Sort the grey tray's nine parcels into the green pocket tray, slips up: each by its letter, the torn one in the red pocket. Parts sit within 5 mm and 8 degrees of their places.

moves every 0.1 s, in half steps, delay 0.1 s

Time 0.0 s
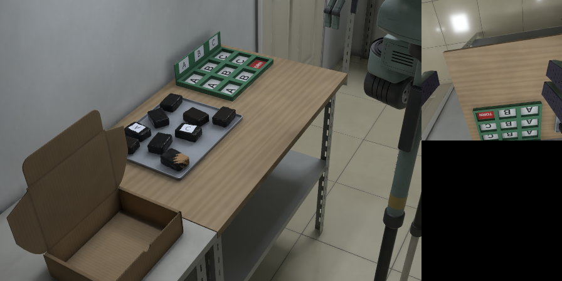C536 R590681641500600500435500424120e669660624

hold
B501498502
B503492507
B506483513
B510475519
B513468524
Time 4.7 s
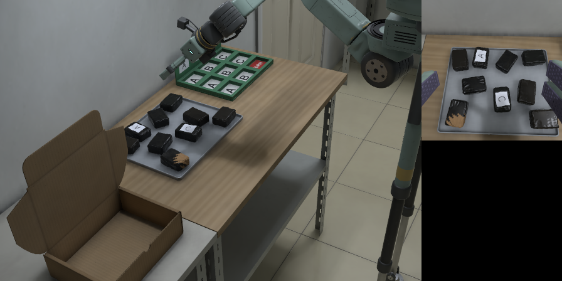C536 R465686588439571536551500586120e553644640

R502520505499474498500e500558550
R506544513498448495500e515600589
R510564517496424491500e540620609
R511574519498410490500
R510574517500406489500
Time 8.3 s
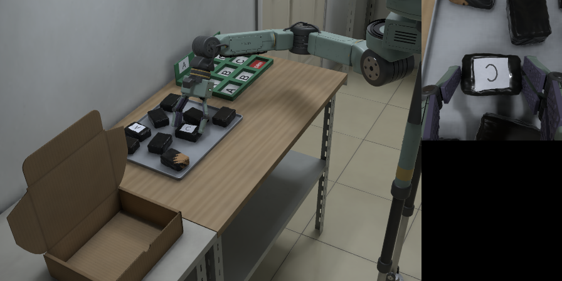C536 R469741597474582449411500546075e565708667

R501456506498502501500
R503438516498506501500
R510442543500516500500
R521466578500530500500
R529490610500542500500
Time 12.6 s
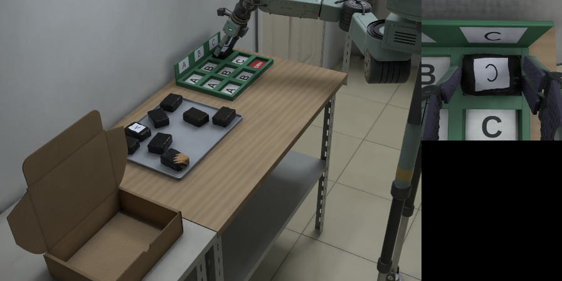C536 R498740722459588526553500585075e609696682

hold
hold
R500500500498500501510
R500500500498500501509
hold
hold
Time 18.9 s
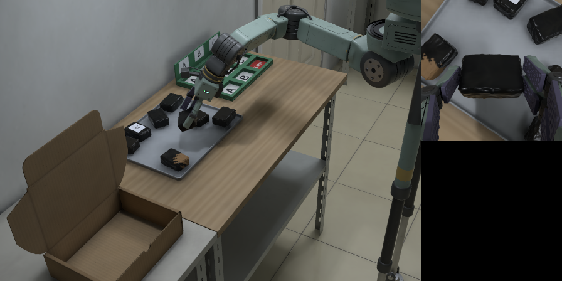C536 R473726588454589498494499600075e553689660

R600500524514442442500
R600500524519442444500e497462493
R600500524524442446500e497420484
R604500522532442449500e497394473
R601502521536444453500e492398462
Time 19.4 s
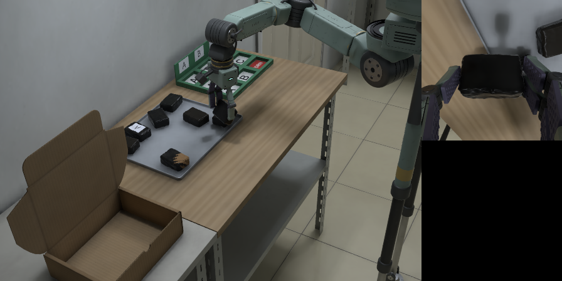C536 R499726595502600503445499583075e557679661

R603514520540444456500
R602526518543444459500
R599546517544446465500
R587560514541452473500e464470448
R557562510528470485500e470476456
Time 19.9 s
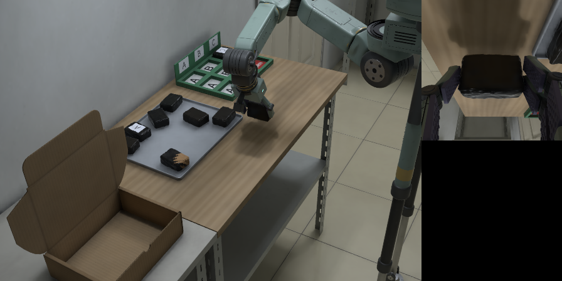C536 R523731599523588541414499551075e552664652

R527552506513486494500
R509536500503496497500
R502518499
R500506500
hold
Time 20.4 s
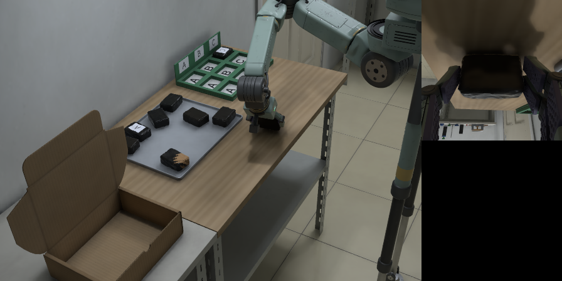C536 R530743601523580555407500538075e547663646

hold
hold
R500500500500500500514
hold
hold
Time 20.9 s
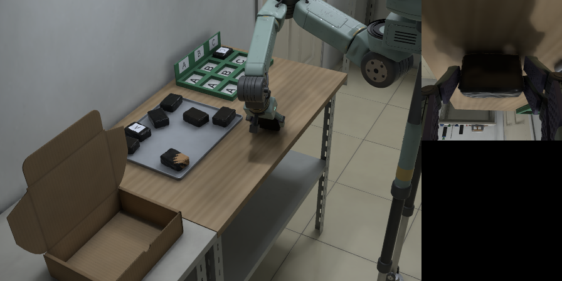C536 R530743601523580555407500538079e547663646

hold
R499498498
R500484500496500502500
R500466500491500504500
R502452504480502509500
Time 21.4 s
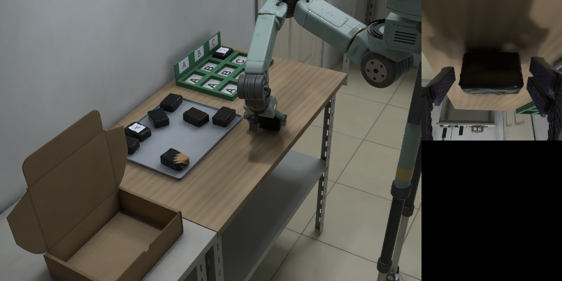C536 R530742601522581555407500537090e548663647

R502448504471508513500
R501466508468532516500
R501486508467558519500
R500498509472584521500
R501500508478598520500e572514549
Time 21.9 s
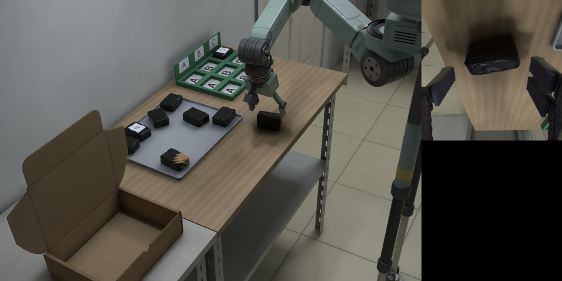C536 R531732602519595525422500562090e565659661

R501500508489606516500e556532543
R501500508497606508500e542524530
R499500507499606503500
R501500506500604500500e540508522
R503500507500606500500e543516523
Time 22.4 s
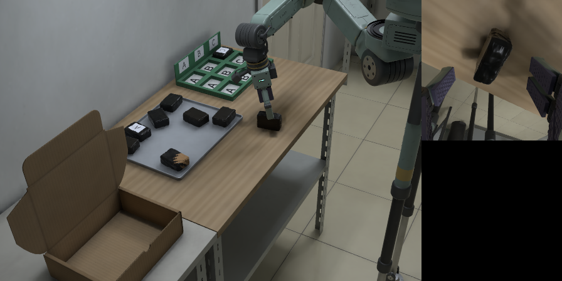C536 R531732604520598499506500600090e579663670

R503502507499606498500
R503502507493606490500
R503500507484606483500
R502502510470606481500
R503502512457606482500
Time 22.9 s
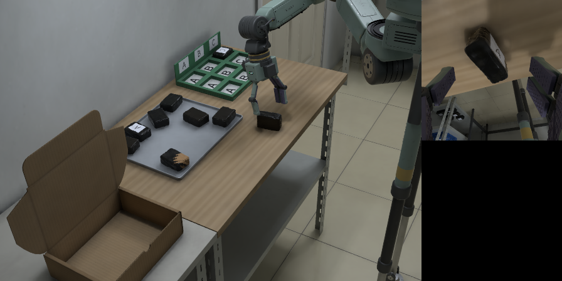C536 R532732606516595473585500552090e592664675

R507504512448604490500
R509506511444602496500e665578517
R510512507445580505500
R507522506450556511500
R504538505462530513500
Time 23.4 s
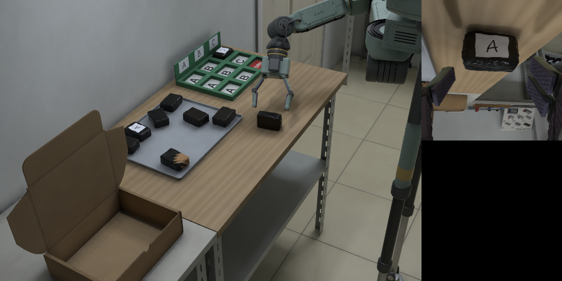C536 R533734608479570432595500470090e628680680

R501546502475510509500
R500540500489500505500
R500526500
R500510500500500500500
hold
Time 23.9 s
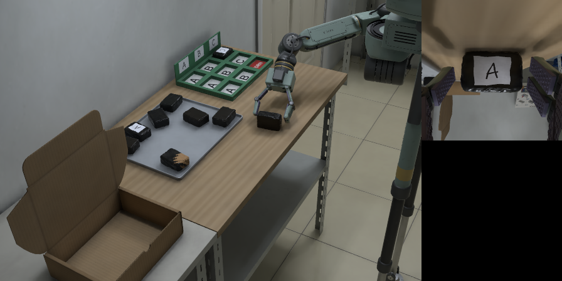C536 R534743609469557424593500462090e640698678

hold
R500500500500500500483
hold
hold
hold
hold
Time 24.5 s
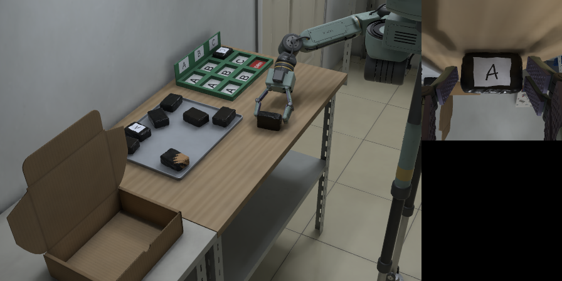C536 R534743609469557424593500462079e640698678

hold
R500496500
R499484503502498499496
R495466509505496498500
R473446532519484494500
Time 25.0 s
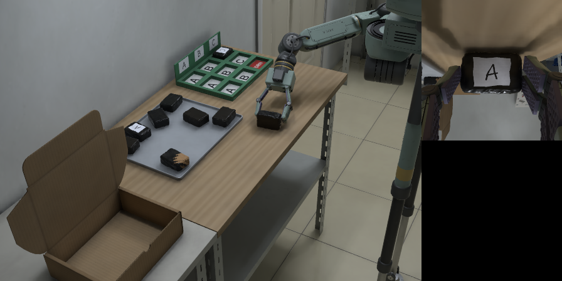C536 R534743609469557424593500462076e639697678

R448432556533468490500e392416522
R425448577548454490500
R413472589558448492500
R410488592562446497500
R410494594564446502500
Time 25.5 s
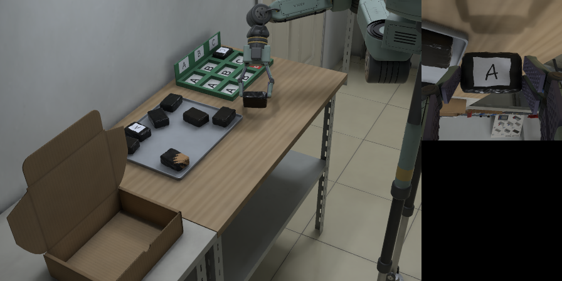C536 R520730624495581441600500492075e611677681

R414498593563448509500
R413498595564446516500
R415498599563444523500
R418500597560444528500e469500490
R421502598557446534500e493518505
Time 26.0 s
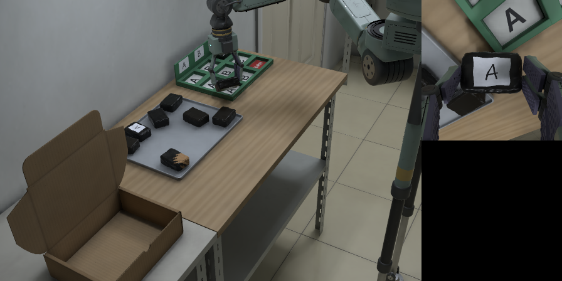C536 R497729648503600493592500540075e584662672

R419504599552446538500
R422508600548446544500
R429512592541448543500
R448514571531460535500
R469514544519476522500
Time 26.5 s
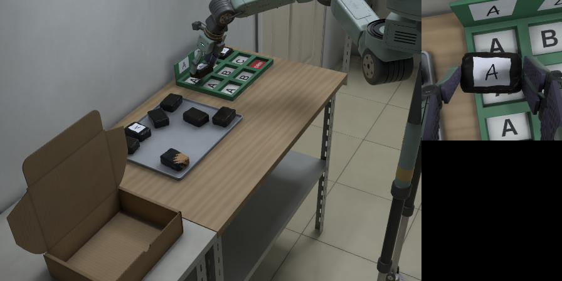C536 R477730673464589528563501578075e587667675

R487510519507488512500
R496506506
hold
hold
hold
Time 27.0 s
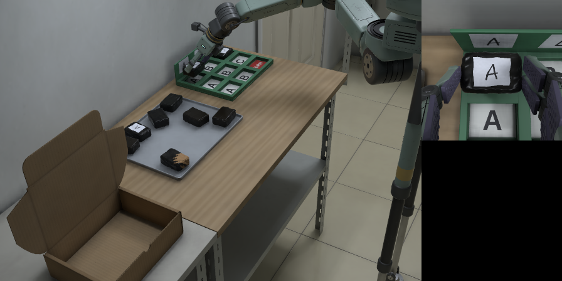C536 R473732679451582530553500585075e591671677

hold
R501502502
hold
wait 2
R497502503
R496508506
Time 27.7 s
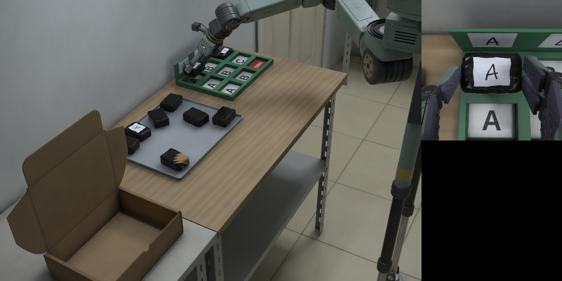C536 R473732679451582530553500585075e591671677

R498518505
R499526503
R498530501
R500530500
R500522500
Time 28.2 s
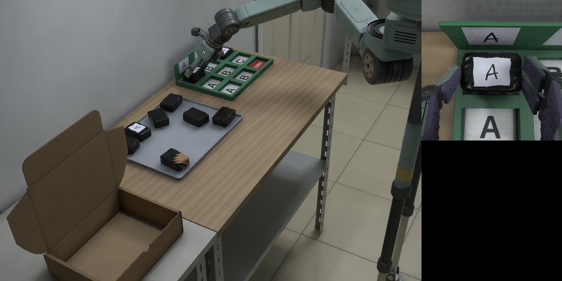C536 R472738680451582530553500585075e590674677

R500512500
hold
hold
hold
R500500500500500500510
R500500500500500500509
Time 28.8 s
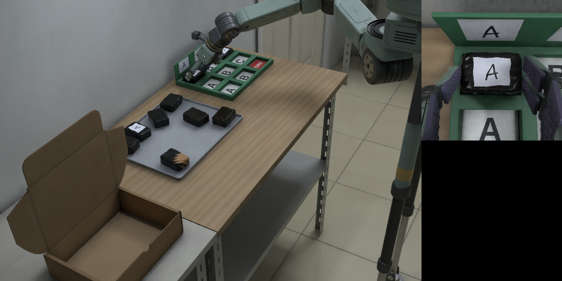C536 R472741680452582530553500585075e590676678

hold
hold
R500492500
R500476500
R499458494501498502500
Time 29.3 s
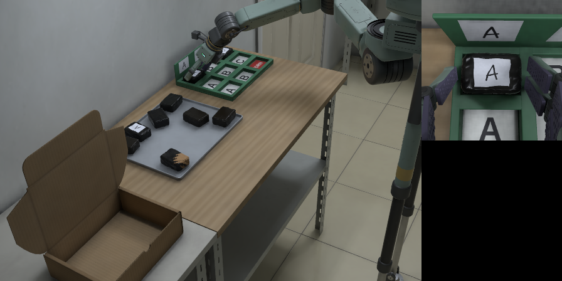C536 R472740680452582530553500585085e590676677

R499448483501494502500
R497458453503484501500
R492478414503470503500
R489496382502460505500
R488502370501456508500
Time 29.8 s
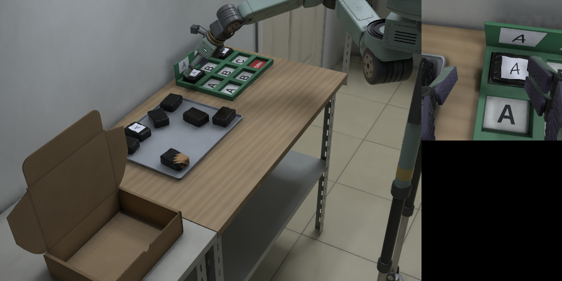C536 R471730667445580524539500592085e591671677

R487502368501454508500
R489502367501452508500e483508497
R488500365499452507500e475506493
R487500366499454507500
R487500368499454507500
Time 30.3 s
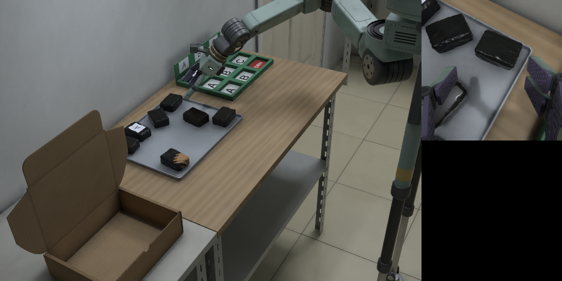C536 R469731636436576502503500600085e587673676

R487502368499454507500
R487502366497452508500
R487500366495452509500
R486500369494452507500
R486500369496454506500
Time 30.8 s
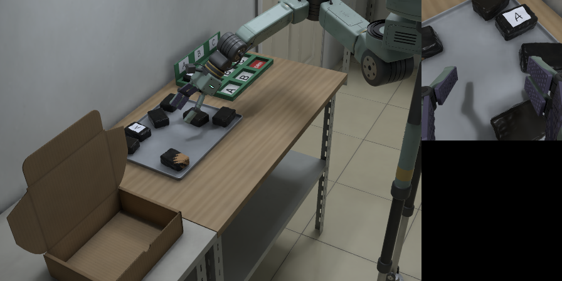C536 R465731601436572473462500592085e575678673

R485502367496454506500
R484502369494454507500
R487502392493462505500
R492500427495474504500
R496498462499486503500
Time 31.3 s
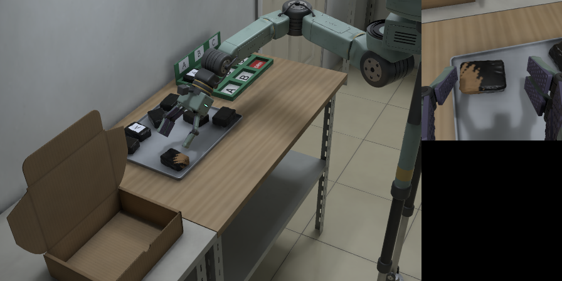C536 R461731566449567446427500568085e558687663

hold
R499500498
hold
R500500500
R500502500500500500505
R502506499500498500500
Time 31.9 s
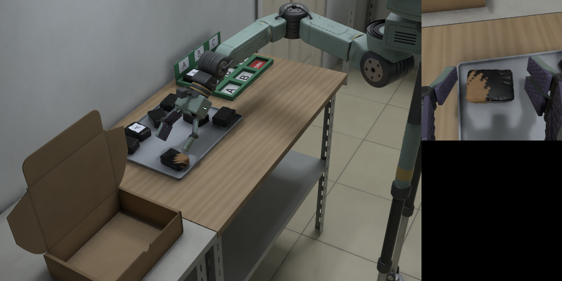C536 R461731563451566444424500566085e555688661

R502518499
R502534499
R500546500
R502552499
R500540500
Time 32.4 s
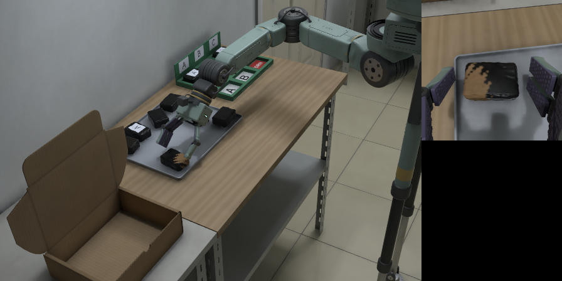C536 R461739563451566443424500565090e555692661

R501524502
R501512502
R500504500
hold
hold
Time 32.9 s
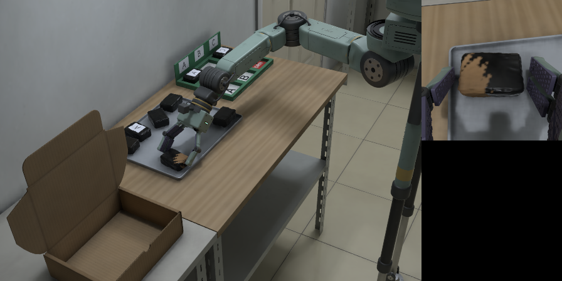C536 R461744563451566443424500565090e555695661

hold
hold
R500500500500500500483
hold
hold
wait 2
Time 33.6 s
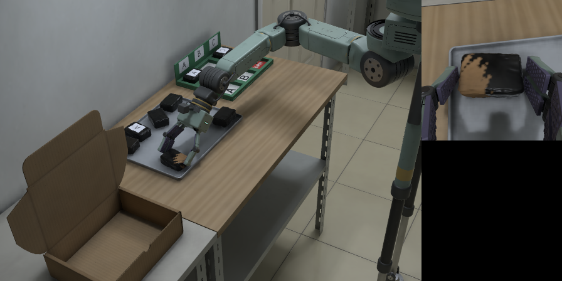C536 R461744563451566443424500565082e555695661

hold
R500498500
R503484501500500500496
R509466505505498496500
R536450521518494486500
R567448538534490472500
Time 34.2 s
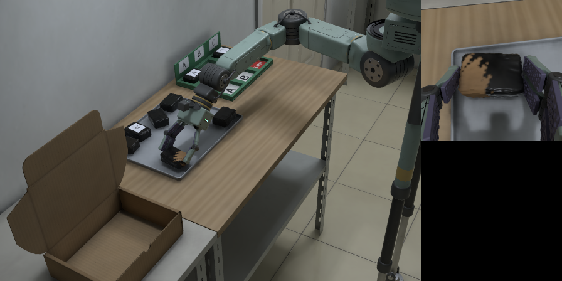C536 R462741563452567444424500565076e555693661

R593464553549488463500
R607484560558486457500
R615494563563484455500
R615498563563484455500e486432463
R615500563566484457500e475474467
